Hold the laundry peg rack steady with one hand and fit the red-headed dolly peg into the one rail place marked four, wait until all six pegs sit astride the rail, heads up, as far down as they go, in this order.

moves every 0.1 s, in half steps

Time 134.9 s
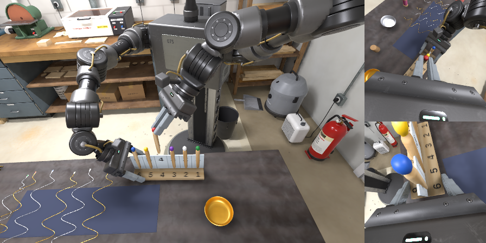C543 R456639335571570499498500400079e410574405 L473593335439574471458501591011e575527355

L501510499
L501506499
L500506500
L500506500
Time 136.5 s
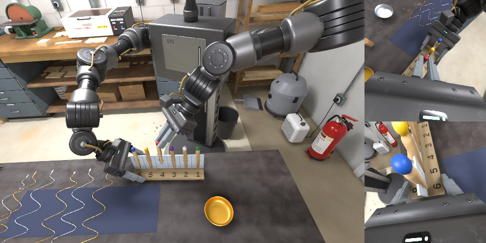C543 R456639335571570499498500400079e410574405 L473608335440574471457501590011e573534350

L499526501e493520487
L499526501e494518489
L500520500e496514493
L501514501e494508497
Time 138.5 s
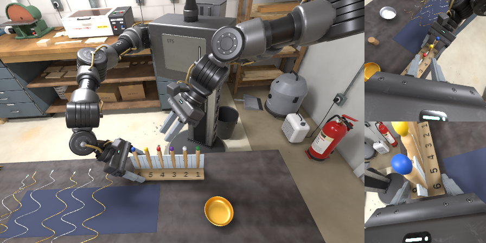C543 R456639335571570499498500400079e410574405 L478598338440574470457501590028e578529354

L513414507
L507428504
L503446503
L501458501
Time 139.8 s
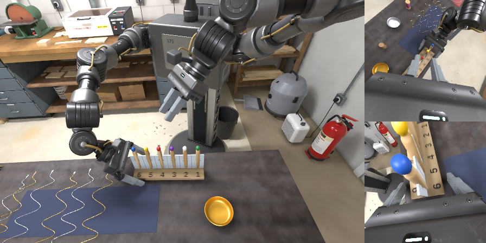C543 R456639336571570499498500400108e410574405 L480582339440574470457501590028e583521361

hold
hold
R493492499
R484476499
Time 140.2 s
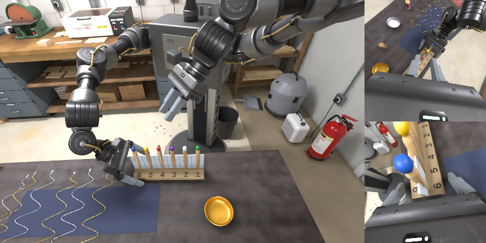C543 R455638335571570499498500400110e410574405 L480582339440574470457501590028e583521361

R472450500
R463424503
R460402501
R466392501e506436511 L500500500
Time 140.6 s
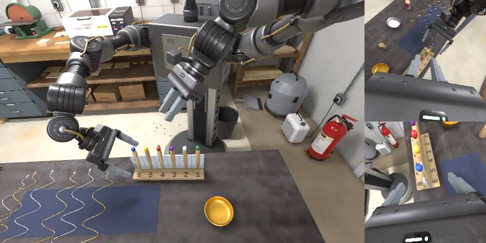C543 R448621335571570498498500400110e407564407 L480582339440574470457501590028e583521361

R476396502e513442507
R483410500
R486432500
R489450500
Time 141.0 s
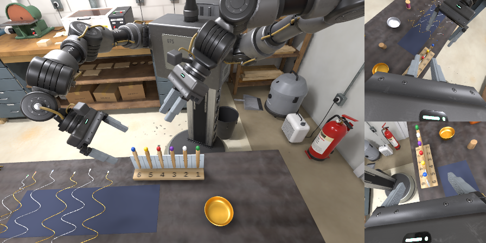C543 R444604336571570499498500400110e410554409 L480582339440574470457501590028e583521361

R493470502
hold
hold
hold
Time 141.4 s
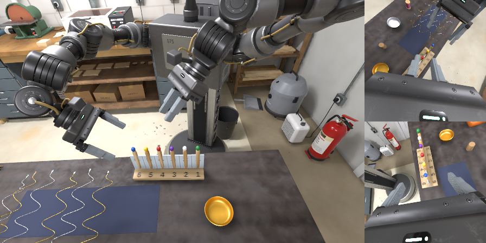C543 R444602336571570499498500400110e410552409 L480582339440574470457501590028e583521361

hold
hold
hold
hold
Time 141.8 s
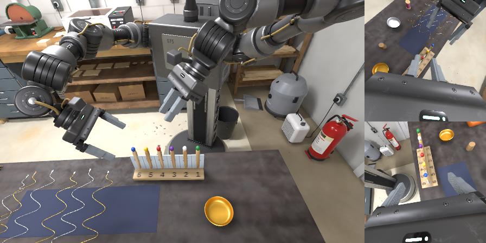C543 R444602336571570499498500400110e410552409 L480582339440574470457501590028e583521361

hold
hold
hold
hold
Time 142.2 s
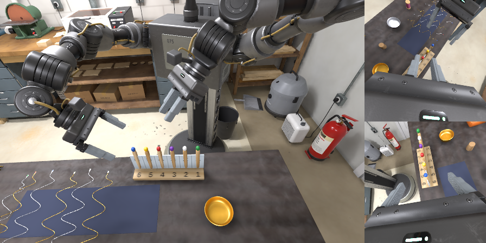C543 R444602336571570499498500400110e410552409 L480582339440574470457501590028e583521361

hold
hold
hold
hold
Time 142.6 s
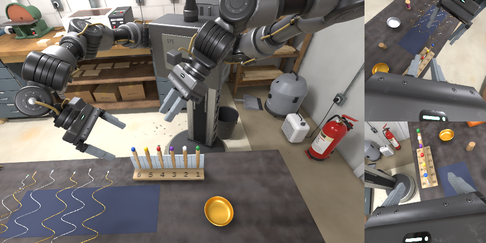C543 R444602336571570499498500400110e410552409 L480582339440574470457501590028e583521361

done
